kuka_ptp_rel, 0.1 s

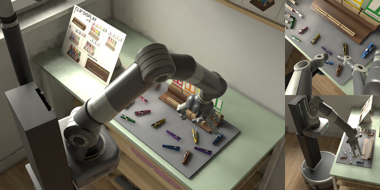R joints 41 35 36 110 -17 55 23, 544 -19 137, -6 32 -95, 70 -67 -27, 24, tips 0 -25 175, 30 125 157, 0 23 178, -30 124 157. Torso joints 730. Base. Camera -231 -852 1361, 38 61 -69, 84 -54 0

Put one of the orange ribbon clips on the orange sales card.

PTP_REL {A1 -3.81, A2 -0.53, A3 -4.05, A4 1.40, A5 -3.16, A6 -1.93, A7 6.14}
GRIP(24.8)
